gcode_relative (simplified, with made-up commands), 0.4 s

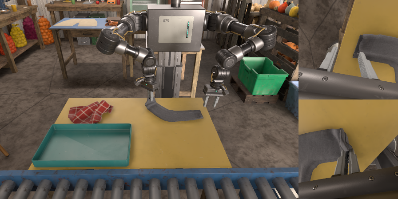R 370 -159 866, 7 8 -99, -75 -65 -11, 5. L 478 181 893, 1 -11 -99, 9 -99 11, 48. Base. Camera 1460 -196 1572, -84 2 -55, 2 100 1

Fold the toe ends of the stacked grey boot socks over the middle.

T1 G91 G1 X30.1 Y42.4 Z61.5 A-1.6 B0.6 C14.8 S0.3
